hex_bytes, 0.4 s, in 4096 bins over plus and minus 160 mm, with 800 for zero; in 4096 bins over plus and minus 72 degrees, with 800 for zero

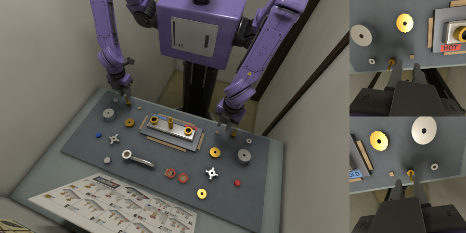R -243 636 549, 1 100 0, -93 1 36, 26. L 191 626 369, -1 100 0, -80 -1 60, 26. Base. Camera 744, -1 83 55, 100 2 0

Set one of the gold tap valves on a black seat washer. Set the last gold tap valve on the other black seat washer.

7F182B80B800800800B896D663D8648017F86B7B8C800800800
